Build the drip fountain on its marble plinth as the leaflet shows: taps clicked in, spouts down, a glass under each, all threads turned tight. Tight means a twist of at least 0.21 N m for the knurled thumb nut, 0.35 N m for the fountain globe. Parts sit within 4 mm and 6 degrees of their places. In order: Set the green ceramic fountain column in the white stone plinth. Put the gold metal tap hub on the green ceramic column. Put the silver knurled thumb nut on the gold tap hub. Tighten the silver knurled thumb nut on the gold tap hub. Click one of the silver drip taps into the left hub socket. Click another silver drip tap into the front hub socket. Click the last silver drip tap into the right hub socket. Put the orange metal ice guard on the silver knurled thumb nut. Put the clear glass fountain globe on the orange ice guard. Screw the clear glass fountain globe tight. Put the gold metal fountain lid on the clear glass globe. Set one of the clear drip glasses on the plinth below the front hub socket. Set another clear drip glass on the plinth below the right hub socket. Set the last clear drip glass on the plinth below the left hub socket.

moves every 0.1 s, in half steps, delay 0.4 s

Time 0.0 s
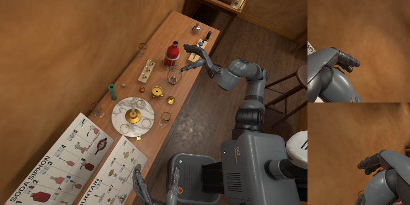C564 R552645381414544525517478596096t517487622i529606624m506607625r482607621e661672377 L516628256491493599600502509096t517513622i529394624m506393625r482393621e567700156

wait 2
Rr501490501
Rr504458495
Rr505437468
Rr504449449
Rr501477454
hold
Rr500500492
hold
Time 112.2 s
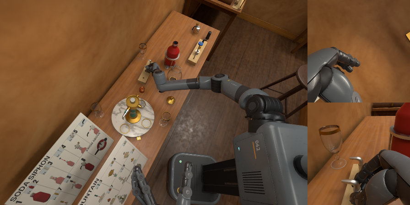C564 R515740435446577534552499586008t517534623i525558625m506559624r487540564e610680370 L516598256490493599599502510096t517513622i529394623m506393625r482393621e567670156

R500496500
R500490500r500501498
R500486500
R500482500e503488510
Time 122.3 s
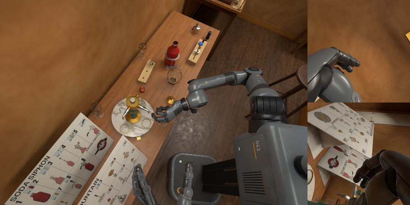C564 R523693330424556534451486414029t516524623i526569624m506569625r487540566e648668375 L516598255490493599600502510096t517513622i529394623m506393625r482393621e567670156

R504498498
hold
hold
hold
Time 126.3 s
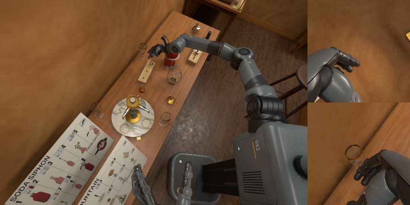C564 R518710442427566480506535593040t517518624i526575624m506575624r487540567e625647386 L516598256490493599599502510096t517513622i529394623m506393625r482393621e567670156

R526524505522486484500
R509508502508496493500
hold
hold
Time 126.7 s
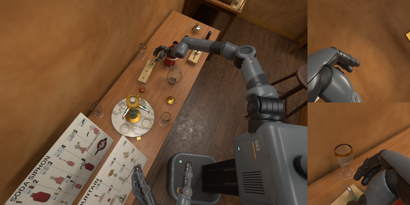C564 R528720446445583491491505599040t517518624i526575624m506575624r487540567e627644386 L516598256490493599599502510096t517513622i529394623m506393625r482393621e567670156

hold
hold
hold
hold
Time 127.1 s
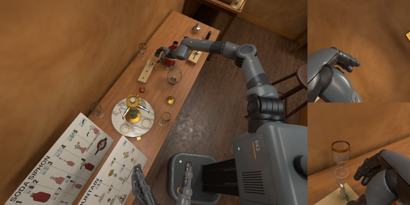C564 R531722447450586494487499599040t517518624i526575624m506575624r487540567e627642386 L516598256490493599599502510096t517513622i529394623m506393625r482393621e567670156

hold
R479530514t500506500i500496500m500496500
R457560525
R455568518i500496500m500496500
R463558509500500500500t500499500i500499500m500499500
R474544500t500506499i500498500m500498500r500500499
R482530496t500501500r500501500
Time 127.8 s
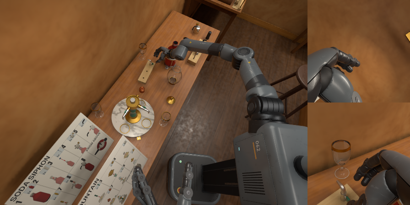C564 R528726449450586494487499599036t517521624i526573624m506573624r487540567e626646386 L516598255490493599599502510096t517513622i529394623m506393625r482393621e567670156

R491516498t500505499i500498500
Rt501513497i499493499m500494499r500500498
Rt500501500i500499500m500500501r500499500
Rt501507498i500496499m500496499r500500499
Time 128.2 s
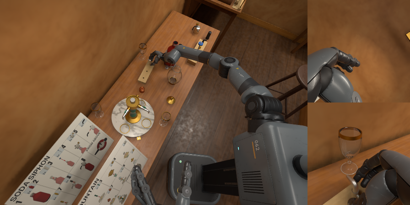C564 R521738451450586494487500599028t517526623i526570624m506570624r487540566e615661382 L515598256490493599599502510096t517513622i529394623m506393625r482393621e567670156

Rt500495502i500500501m500499501r500500502
Rt500499502i500497501m500496501r500500501
Rt499499502m500497501
Rt500503500i500495500m500495500
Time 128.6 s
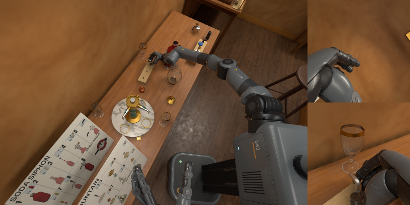C564 R520739450450586494487500599018t517532622i525566624m506568624r487540566e613662381 L516598256490493599599502510096t517513622i529394623m506393625r482393621e567670156

Rt500505500i499494500m500494500
Rt500505500i499494500m500494500
Rt500504500i499494500m500494500
Rt500501499i500497499m500498499
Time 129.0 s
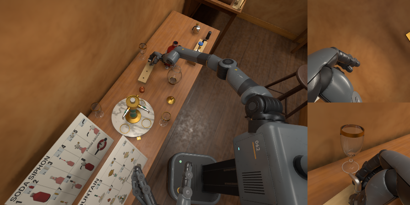C564 R520739450450586494487500599016t517531624i525564625m506564625r487540567e613662381 L516598256490493599599502510096t517513622i529394623m506393625r482393621e567670156

Rt500505498m500497498r500500499
Rt501510497i500496498m500496497r500500497
Ri500497499m500496498
Rr500500497
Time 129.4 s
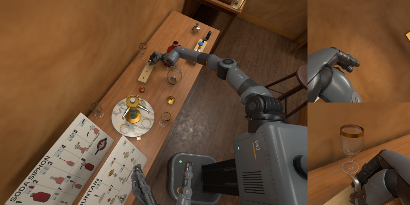C564 R520739451450586494488499599008t517534624i524558626m506559626r487540567e613662381 L516598256490493599599502510096t517513622i529394623m506393625r482393621e567670156

Rt501508498i500496499r500500497
Rr500500497
hold
R500498500r500500497
